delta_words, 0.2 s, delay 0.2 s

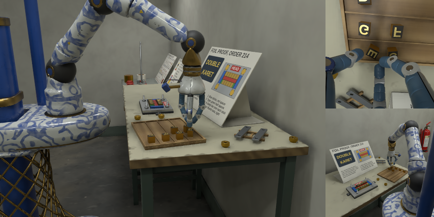R 89 297 946, -1 100 1, 18 0 98, 20, tips 0 -38 147, 7 4 147, -7 4 147. Base. Camera 359, 0 26 96, 100 2 0

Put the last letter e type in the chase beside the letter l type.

R down 3 tipaway 0 close 1t500499500i499500500m501499499 B500500500
